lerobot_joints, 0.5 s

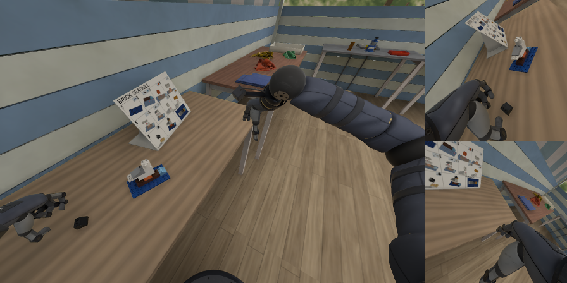R joints 86 50 -68 113 -117 90 -122, 547 -195 242, 0 0 -100, 100 0 0, 96, tips 15 -12 123, 21 106 124, 4 106 125, -13 107 122, -28 104 102. L joints 41 118 -66 133 77 -24 28, 348 416 108, 0 -7 -100, -100 8 -1, 27, tips 16 -17 106, 16 -76 107, 6 -43 74, -10 -41 66, -21 -39 60. Torso joints 603. Base. Camera 132 -9 562, 74 -8 -67, -11 -99 0
{"right_j1.pos": 86.3, "right_j2.pos": 49.9, "right_j3.pos": -67.9, "right_j4.pos": 113.5, "right_j5.pos": -117.1, "right_j6.pos": 90.3, "right_j7.pos": -121.5, "right_grip.pos": 100, "right_thumb_x.pos": 14.9, "right_thumb_y.pos": -12.0, "right_thumb_z.pos": 123.1, "right_index_x.pos": 21.1, "right_index_y.pos": 105.6, "right_index_z.pos": 124.2, "right_middle_x.pos": 3.9, "right_middle_y.pos": 106.3, "right_middle_z.pos": 125.3, "right_ring_x.pos": -12.5, "right_ring_y.pos": 106.7, "right_ring_z.pos": 121.6, "right_little_x.pos": -28.2, "right_little_y.pos": 104.3, "right_little_z.pos": 102.2, "left_j1.pos": 40.8, "left_j2.pos": 118.1, "left_j3.pos": -66.2, "left_j4.pos": 133.3, "left_j5.pos": 76.8, "left_j6.pos": -23.7, "left_j7.pos": 27.7, "left_grip.pos": 29, "left_thumb_x.pos": 15.8, "left_thumb_y.pos": -17.2, "left_thumb_z.pos": 106.5, "left_index_x.pos": 16.2, "left_index_y.pos": -76.0, "left_index_z.pos": 107.5, "left_middle_x.pos": 6.2, "left_middle_y.pos": -43.4, "left_middle_z.pos": 74.3, "left_ring_x.pos": -9.6, "left_ring_y.pos": -40.5, "left_ring_z.pos": 66.3, "left_little_x.pos": -21.3, "left_little_y.pos": -39.2, "left_little_z.pos": 59.7, "t1.pos": 603.3, "forward.pos": 0.0, "left.pos": 0.0, "turn_left.pos": 0.0}

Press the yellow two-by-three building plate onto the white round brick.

{"right_j1.pos": 86.1, "right_j2.pos": 49.9, "right_j3.pos": -67.9, "right_j4.pos": 113.4, "right_j5.pos": -117.2, "right_j6.pos": 90.2, "right_j7.pos": -121.6, "right_grip.pos": 100, "right_thumb_x.pos": 14.9, "right_thumb_y.pos": -12.0, "right_thumb_z.pos": 123.1, "right_index_x.pos": 21.1, "right_index_y.pos": 105.6, "right_index_z.pos": 124.3, "right_middle_x.pos": 3.9, "right_middle_y.pos": 106.3, "right_middle_z.pos": 125.3, "right_ring_x.pos": -12.6, "right_ring_y.pos": 106.7, "right_ring_z.pos": 121.6, "right_little_x.pos": -28.2, "right_little_y.pos": 104.3, "right_little_z.pos": 102.2, "left_j1.pos": 63.0, "left_j2.pos": 126.6, "left_j3.pos": -90.4, "left_j4.pos": 124.3, "left_j5.pos": 120.5, "left_j6.pos": -30.8, "left_j7.pos": -37.2, "left_grip.pos": 29, "left_thumb_x.pos": 15.7, "left_thumb_y.pos": -17.0, "left_thumb_z.pos": 106.5, "left_index_x.pos": 16.0, "left_index_y.pos": -75.8, "left_index_z.pos": 107.5, "left_middle_x.pos": 6.5, "left_middle_y.pos": -43.4, "left_middle_z.pos": 74.5, "left_ring_x.pos": -9.7, "left_ring_y.pos": -40.8, "left_ring_z.pos": 66.4, "left_little_x.pos": -20.9, "left_little_y.pos": -39.2, "left_little_z.pos": 59.0, "t1.pos": 603.6, "forward.pos": 0.0, "left.pos": 0.0, "turn_left.pos": 0.0}
